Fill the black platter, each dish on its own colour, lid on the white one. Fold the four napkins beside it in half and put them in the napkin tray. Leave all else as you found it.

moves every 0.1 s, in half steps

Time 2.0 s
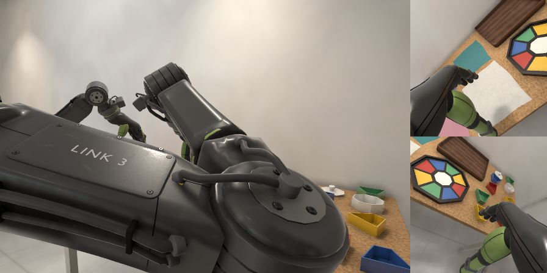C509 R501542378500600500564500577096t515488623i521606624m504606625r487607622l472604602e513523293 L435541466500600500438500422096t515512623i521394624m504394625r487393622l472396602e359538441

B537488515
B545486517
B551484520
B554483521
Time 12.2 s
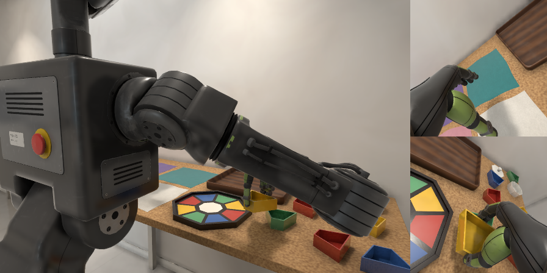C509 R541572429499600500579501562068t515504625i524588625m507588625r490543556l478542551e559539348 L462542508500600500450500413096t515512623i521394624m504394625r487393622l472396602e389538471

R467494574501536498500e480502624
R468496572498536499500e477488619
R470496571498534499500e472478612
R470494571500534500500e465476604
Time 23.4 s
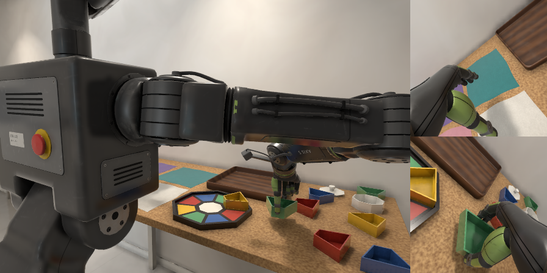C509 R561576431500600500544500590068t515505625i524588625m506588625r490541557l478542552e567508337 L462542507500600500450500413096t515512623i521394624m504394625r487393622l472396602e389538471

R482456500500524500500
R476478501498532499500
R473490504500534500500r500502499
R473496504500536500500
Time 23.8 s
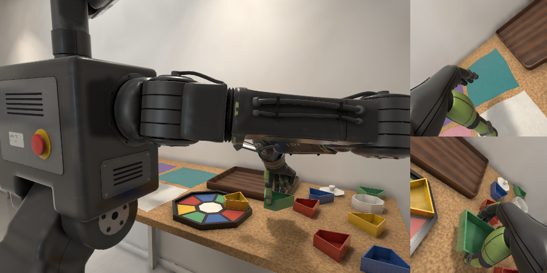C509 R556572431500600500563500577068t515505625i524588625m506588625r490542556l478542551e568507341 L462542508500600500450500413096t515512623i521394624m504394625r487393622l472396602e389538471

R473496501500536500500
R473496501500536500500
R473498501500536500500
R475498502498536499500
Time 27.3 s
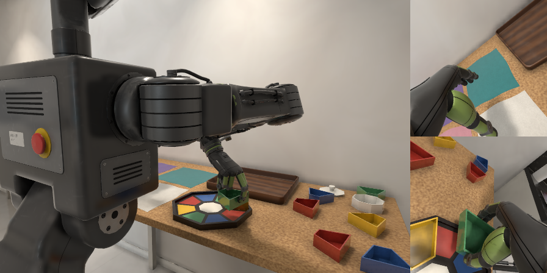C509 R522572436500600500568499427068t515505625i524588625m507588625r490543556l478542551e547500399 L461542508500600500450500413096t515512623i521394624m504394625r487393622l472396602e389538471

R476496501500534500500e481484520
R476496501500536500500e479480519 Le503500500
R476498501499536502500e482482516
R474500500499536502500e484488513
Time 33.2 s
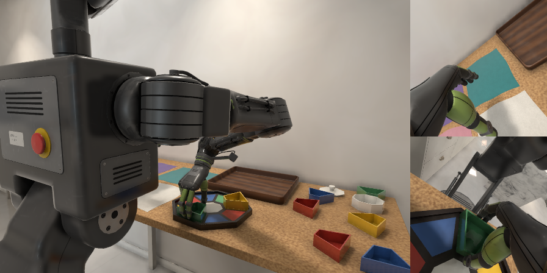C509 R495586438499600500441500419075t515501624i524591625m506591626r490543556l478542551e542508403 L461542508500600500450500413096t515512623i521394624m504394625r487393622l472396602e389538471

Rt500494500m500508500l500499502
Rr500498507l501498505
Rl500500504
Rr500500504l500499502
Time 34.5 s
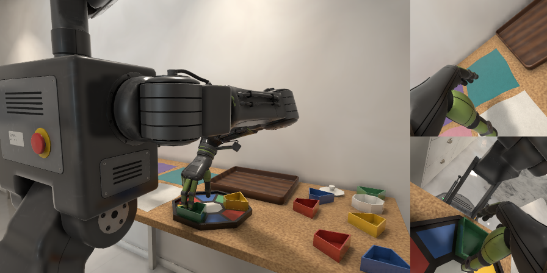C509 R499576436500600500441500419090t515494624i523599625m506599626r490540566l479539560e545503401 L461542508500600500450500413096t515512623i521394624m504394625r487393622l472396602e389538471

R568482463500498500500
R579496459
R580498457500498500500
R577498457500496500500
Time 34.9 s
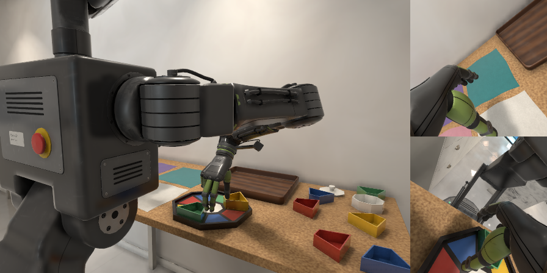C509 R515575428500600501442500418090t515494624i523599625m506599626r490540566l479539560e554501390 L462542508500600500450500413096t515512623i521394624m504394625r487393622l472396602e389538471

R577496457
R576496459498498499500
R577496457498498499500
R576496459500496500500e520488454
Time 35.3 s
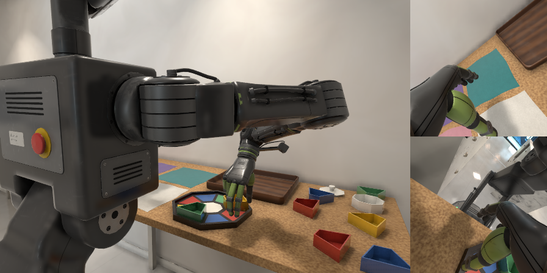C509 R532574419500600500444500417090t515494624i523599625m506599626r490540566l479539560e561500378 L462542508500600500450500413096t515512623i521394624m504394625r487393622l472396602e389538471

R577496460
R576496459500498497500
R577498457500498497500
R576498459498496499500
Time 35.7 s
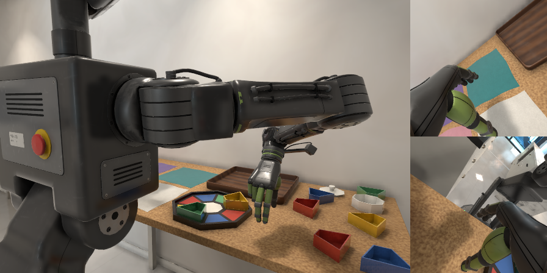C509 R549574410500600501446501416090t515494624i523599625m506599626r490540566l479539560e565498367 L462542508500600500450500413096t515512623i521394624m504394625r487393622l472396602e389538471

R574496461
R576496459500498500500
R576496459500498500500
R576496459
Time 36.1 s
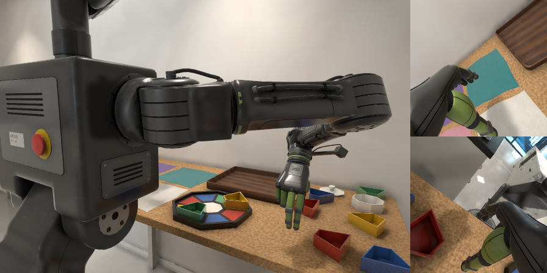C509 R565574401500600500447500415090t515494624i523599625m506599626r490540566l479539560e567499358 L462542508500600500450500413096t515512623i521394624m504394625r487393622l472396602e389538471

R577496460500496497500
R576496459e503496481
R574496461500498500500e500492484
R574496461500498500500
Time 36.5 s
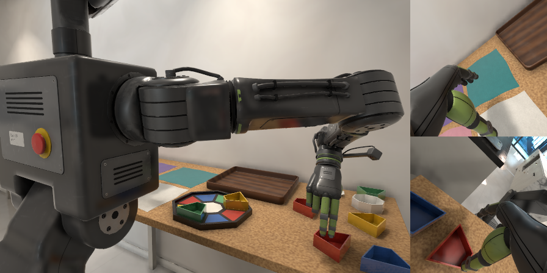C509 R582574392500600501449500414090t515494624i523599625m506599626r490540566l479539560e567498353 L462542508500600500450500413096t515512623i521394624m504394625r487393622l472396602e389538471

R574496461
R574494461500496497500
R573496459
R568498463
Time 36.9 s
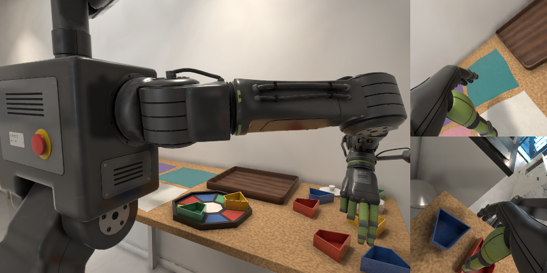C509 R599573384500600500451500413090t515494624i523599625m506599626r490540566l479539560e567499352 L462542507500600500450500413096t515512623i521394624m504394625r487393622l472396602e389538471

R558500468500498500500
R541508479
R520516488
R507514495
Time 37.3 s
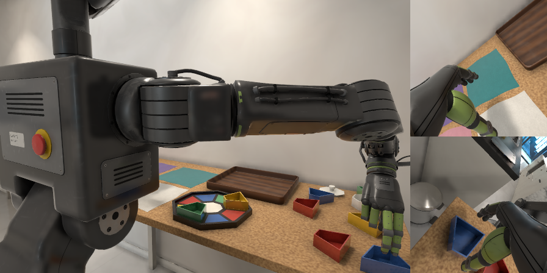C509 R607576379500600500451500413090t515494624i523599625m506599626r490540566l479539560e567502355 L462542508500600500450500413096t515512623i521394624m504394625r487393622l472396602e389538471

R500504497
hold
hold
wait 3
R494494501
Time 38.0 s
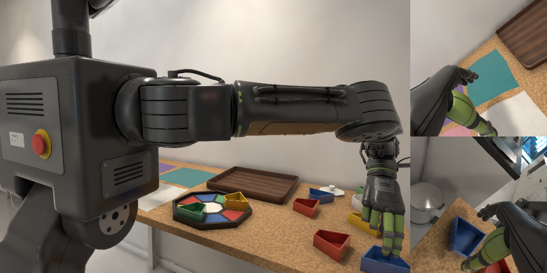C509 R607576379500600500451500413090t515494624i523599625m506599626r490540566l479539560e567502355 L462542508500600500450500413096t515512623i521394624m504394625r487393622l472396602e389538471

hold
hold
hold
R498506499
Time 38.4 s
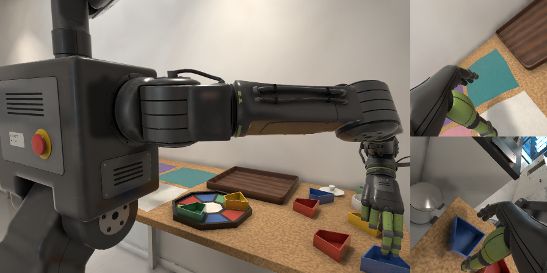C509 R607576380500600500451500413090t515494624i523599625m506599626r490540566l479539560e567502355 L462542507500600500450500413096t515512623i521394624m504394625r487393622l472396602e389538471

R497516497
R497524497
R498532496
R498534496
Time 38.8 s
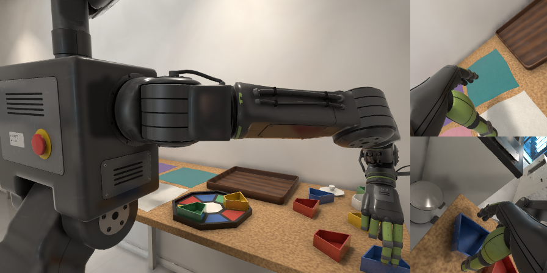C509 R607583379500600500451500413090t515494624i523599625m506599626r490540566l479539560e567505356 L462542507500600500450500413096t515512623i521394624m504394625r487393622l472396602e389538471

R497534497
R497526497
R498516499
hold
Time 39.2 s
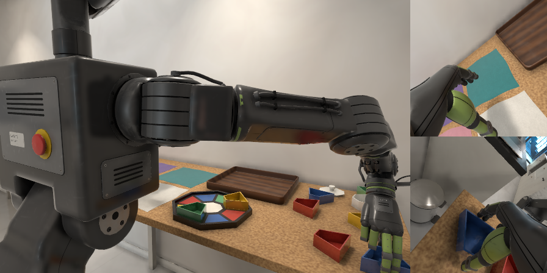C509 R607588379500600500452500413090t515494624i523599625m506599626r490540566l479539560e567508358 L462542507500600500450500413096t515512623i521394624m504394625r487393622l472396602e389538471

hold
R497496497
hold
Rt500505500i500494500m500495500
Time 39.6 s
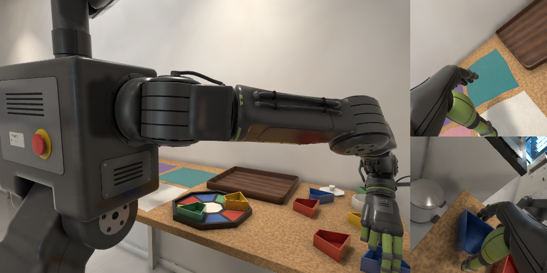C509 R607588378500600500452500413090t515494625i523599625m506599626r490540566l479539560e567509358 L462542507500600500450500413096t515512623i521394624m504394625r487393622l472396602e389538471

Rt500512500i500488500m500489500
Ri500488500m500489500
R497496500500498500500t500510500i500489500m500489500
Rt500497500i501500500m500495500
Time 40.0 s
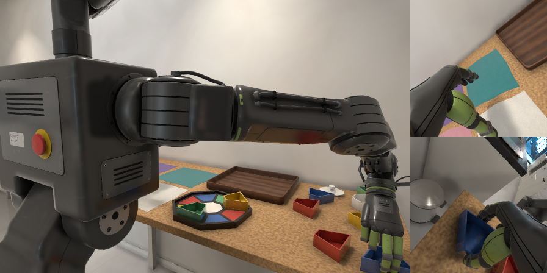C509 R607588379500600500452500412070t515503624i524587625m506588626r490540566l479539560e567509358 L462542507500600500450500413096t515512623i521394624m504394625r487393622l472396602e389538471

Rt500504500i500499500m500500499l500500499
Rt501512500i500497500m500499499r500500498l500500498
Rt501518500i499493500m500496499r500500497l501500497
Rt501515500m500493499r500500497
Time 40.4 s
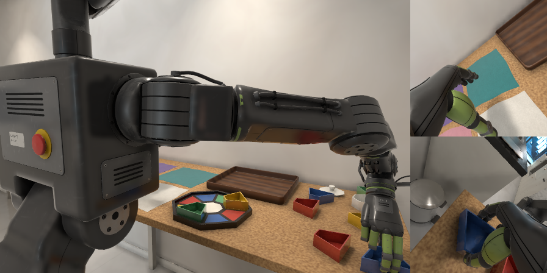C509 R607588379500600500452500412069t515505625i524588625m506589625r490540564l479539558e567509358 L462542507500600500450500413096t515512623i521394624m504394625r487393622l472396602e389538471

Rt500515500i499490500m500492499r500500497l501501497
Rr500500497
Rr500500497l500500498
Ri500491500r500500497l500500498
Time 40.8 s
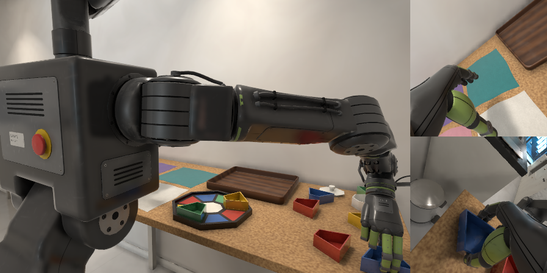C509 R607588379500600500452500412068t515505625i523588625m506588625r490540560l479539555e567509358 L462542507500600500450500413096t515512623i521394624m504394625r487393622l472396602e389538471

R496494499
R497478497r500501497l500501498
R498460499
R496440499
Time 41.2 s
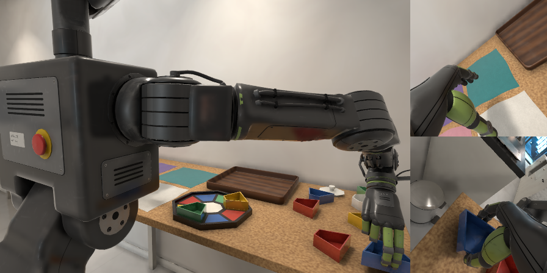C509 R607584379500600500452500412068t515505625i524588625m506588625r490541557l479540552e567506356 L462542508500600500450500413096t515512623i521394624m504394625r487393622l472396602e389538471

R490430502t501515500r499501499l500501499
R469442516500494500500
R443462531498490499500e500472487
R427480538498486499500r500501499l500501499e501480496
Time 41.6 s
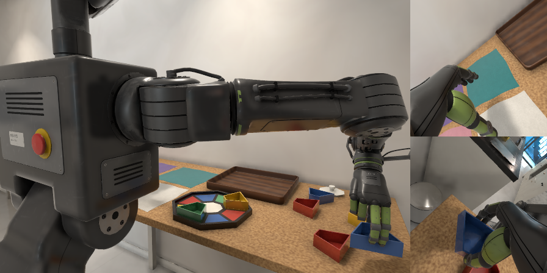C509 R601573382500600500456500410068t515504625i524588625m506588625r490542557l478541552e568500352 L462541507500600500450500413096t515512623i521394624m504394625r487393622l472396602e389538471

R424492541500486500500e499486502
R423498543500486500500
R421496541500486500500
R421494541502484501500
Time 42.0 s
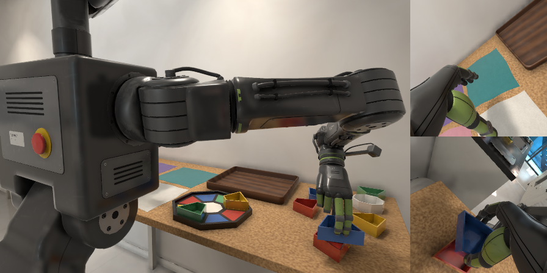C509 R583572393501600500467500406068t515504625i524588625m506588625r490542556l478542551e567497352 L462542508500600500450500413096t515512623i521394624m504394625r487393622l472396602e389538471

R423496543502484501500
R423496543499486502500
R421496541499486502500
R420496543500486500500e491494545
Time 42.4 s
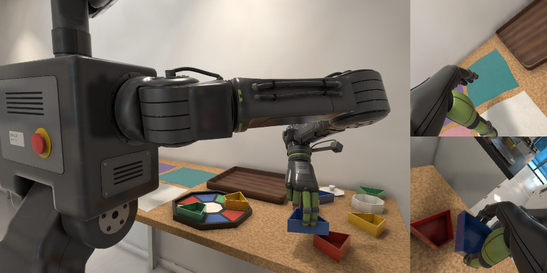C509 R566572402500600500478500403068t515504625i524588625m506588625r490542556l478542551e566497359 L462542508500600500450500413096t515512623i521394624m504394625r487393622l472396602e389538471

R423496543500486500500e489492548
R423496543500484500500e485492555
R424496541502484501500
R423496543502486501500t502515500r500501500
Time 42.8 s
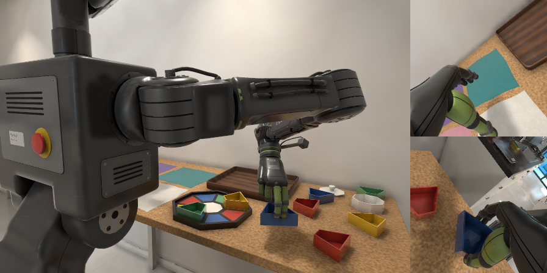C509 R550572412500600500489500401068t515504625i524588625m506588625r490542556l478542551e564496370 L462542508500600500450500413096t515512623i521394624m504394625r487393622l472396602e389538471

R424496541500486500500
R421496541500486500500
R421496541500486500500
R424498541500486500500
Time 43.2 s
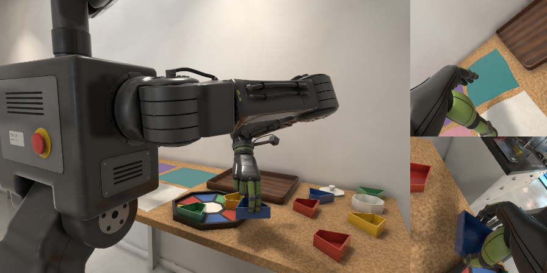C509 R534572421501600500499500400068t516504625i524588625m506588625r490543556l478542551e558496383 L462542508500600500450500413096t515512623i521394624m504394625r487393622l472396602e389538471

R424496541502484501500
R426496539502484501500
R426496539500486500500
R431500536500488500500
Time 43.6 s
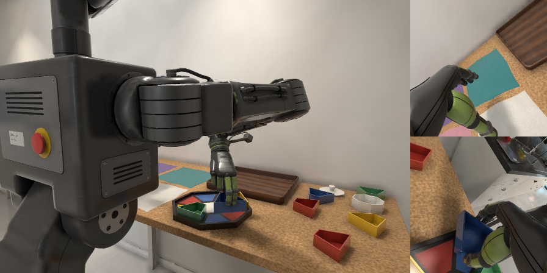C509 R518572430501600500511500401068t516504625i524588625m506588625r490543556l478542551e549498396 L462542508500600500450500413096t515512623i521394624m504394625r487393622l472396602e389538471

R443504531502490501500e457502545
R463512519502492501500
R484518507
R496514502
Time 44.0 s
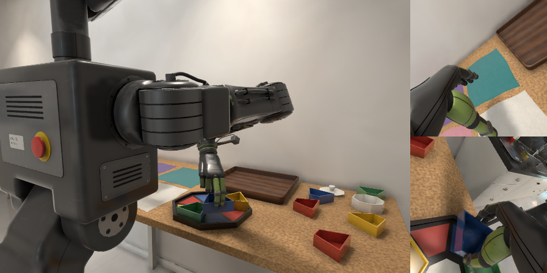C509 R511575435500600500515500401068t516504625i524588625m506588625r490543556l478542551e542499403 L461541508500600500450500413096t515512623i521394624m504394625r487393622l472396602e390538472

hold
hold
hold
Rt500516499i499492500m500494500
hold
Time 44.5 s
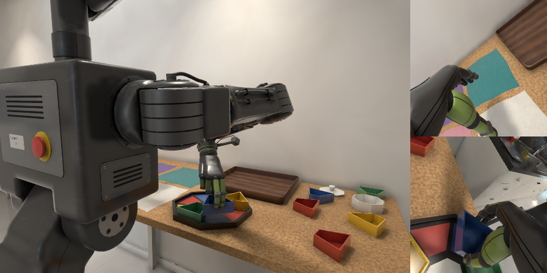C509 R511575435500600500515500401068t515505625i524588625m506588625r490543556l478542551e542500404 L461542508500600500450500413096t515512623i521394624m504394625r487393622l472396602e390538472

R501498496
R502498494
hold
hold
hold
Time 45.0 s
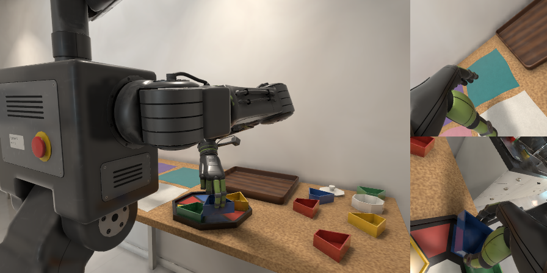C509 R512575434500600500515500401068t515505624i524588625m506588625r490543556l478542551e543500403 L461542508500600500450500413096t515512623i521394624m504394625r487393622l472396602e390539472

R501500498499500502500
R500502500496500505500
R498506499495500506500
R498508499
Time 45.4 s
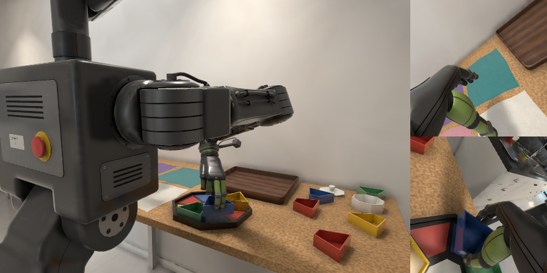C509 R511576434498600498515499401068t515505624i524588625m506588625r490543556l478542551e542501404 L461542508500600500450500413096t515512623i521394624m504394625r487393622l472396602e390539472

R498508499499500502500
R500508497
R500510497
R501510498
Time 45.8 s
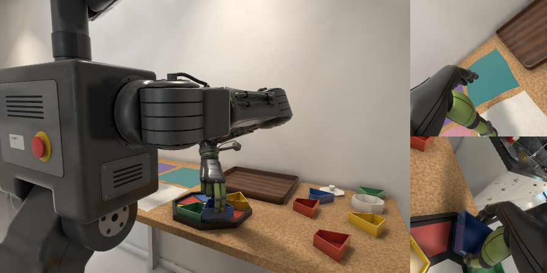C509 R511579434497600497515498401068t515505624i524588625m506588625r490543556l478542551e542503404 L461542508500600500450500413096t515512623i521394624m504394625r487393622l472396602e390539472

R501510498
R500508497
R500508497
R500508497
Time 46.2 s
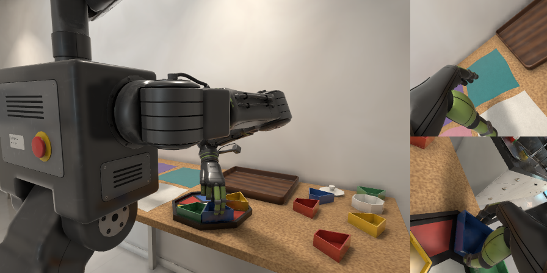C509 R511582434497600497515498401068t515505624i524588625m506588625r490543556l478542551e542504404 L461542508500600500450500413096t515512623i521394624m504394625r487393622l472396602e390538472

R500510497
R500510497
R501510498
R501506498
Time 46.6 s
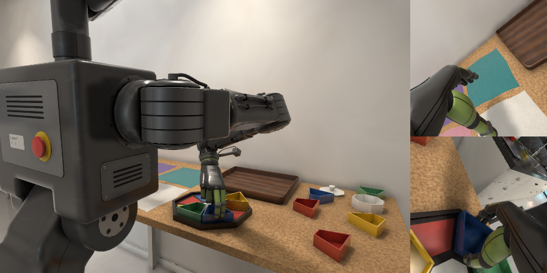C509 R511584434497600497515498401068t515505624i524588625m506588625r490543556l478542551e541506405 L461542508500600500450500413096t515512623i521394624m504394625r487393622l472396602e390539472

R500504497
R500498497
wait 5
Rt500510500i500494500m500495500
Rt500502500i500499500m500499500
Rt500499500i500502500m500502500
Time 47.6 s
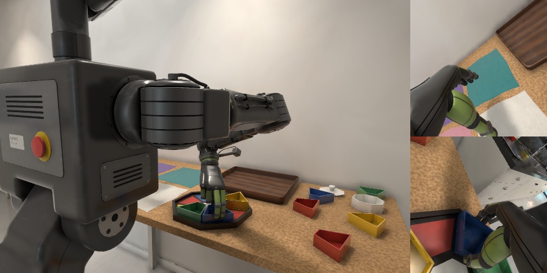C509 R511584434497600497515498401069t515504624i524588625m507588625r490543556l478542551e541506404 L461542508500600500450500413096t515512623i521394624m504394625r487393622l472396602e390539472

Rt500497500i500504500m500504500
Rt500494500i500507500m500507500r500499501l500500501
Rt500491500i500509500m500508500r500498503l500498504
Rt500494500i500506500r500499503l501497504
Rr500499506l500499503
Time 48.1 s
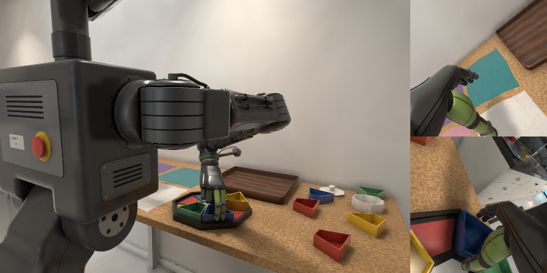C509 R511584434497600497515498401088t515495624i524598625m507598625r490542559l478540554e541506404 L461542508500600500450500413096t515512623i521394624m504394625r487393622l472396602e390539472

Rl500500502
Rt500501500l500500502
Rr500500502
Rr500500502l501500502
Rr500500502
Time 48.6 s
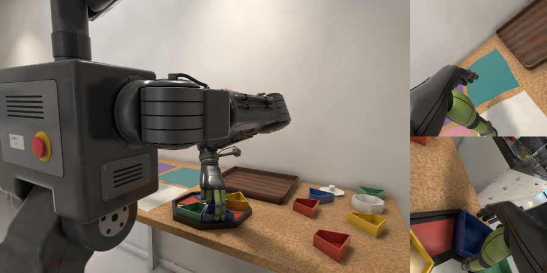C509 R511584434497600497515498401088t515496624i524599625m507598625r490541564l478540557e541506404 L461542508500600500450500413096t515512623i521394624m504394625r487393622l472396602e390539472

R498492499t500499500i500501500m500501500l500500502
R500476497501500498500r500499501
R505460494503500497500
R522452487504496495500l501499501
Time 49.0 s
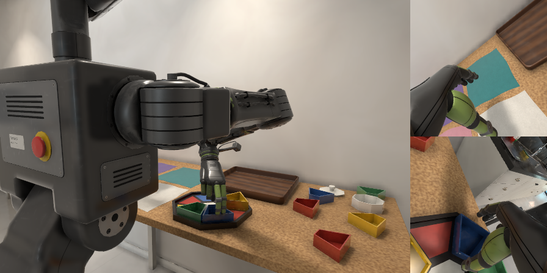C509 R512580434498600498515499401090t515494624i524600625m507599625r490540566l478540559e542503404 L461542508500600500450500413096t515512623i521394624m504394625r487393622l472396602e390539472

R541454479504490495500
R562472469501484498500
R577490460500480500500
R583496457500480500500
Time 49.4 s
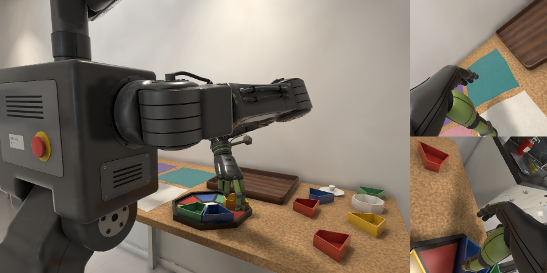C509 R524574428500600500525500403090t515494624i524600625m507599625r490540566l479539560e550497395 L461542508500600500450500413096t515512623i521394624m504394625r487393622l472396602e390539472

R584496458498480499500
R583494460498478499500
R580496460500478500500
R581496458501480498500e530484439
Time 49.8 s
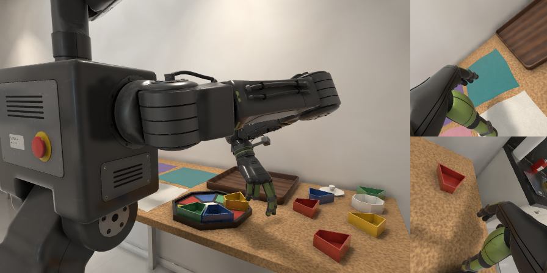C509 R544573419499600500542500409090t515494624i524600625m507599625r490540566l479539560e558495382 L462542508500600500450500413096t515512623i521394624m504394625r487393622l472396602e390539472

R580494460501480498500
R580494460498480499500
R581496458498480499500
R580496460500480500500
